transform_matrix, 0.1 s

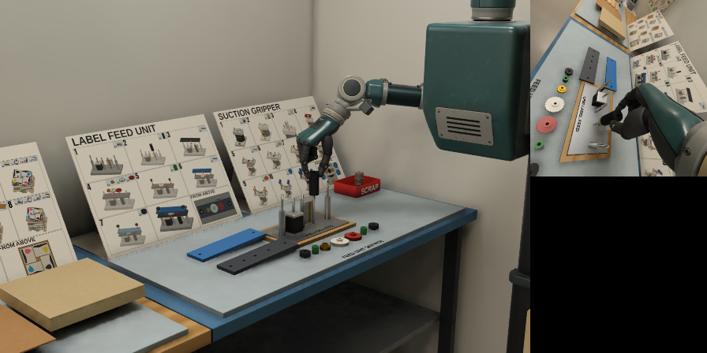R 544 -123 156, 1 1 -100, 36 93 1, 9, tips 15 31 124, 15 64 125, 6 45 62, -10 43 56, -22 42 51. Base. Camera -529 1175 597, 67 -70 -26, -72 -69 0
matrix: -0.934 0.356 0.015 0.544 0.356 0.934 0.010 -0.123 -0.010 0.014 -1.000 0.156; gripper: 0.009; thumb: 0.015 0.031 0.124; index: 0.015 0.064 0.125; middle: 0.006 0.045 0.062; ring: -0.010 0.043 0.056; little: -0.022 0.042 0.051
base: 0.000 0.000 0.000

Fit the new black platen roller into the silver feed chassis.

matrix: -0.934 0.356 0.014 0.544 0.357 0.934 0.009 -0.123 -0.010 0.014 -1.000 0.134; gripper: 0.000; thumb: 0.016 0.045 0.120; index: 0.017 0.052 0.121; middle: 0.006 0.046 0.063; little: -0.021 0.041 0.051
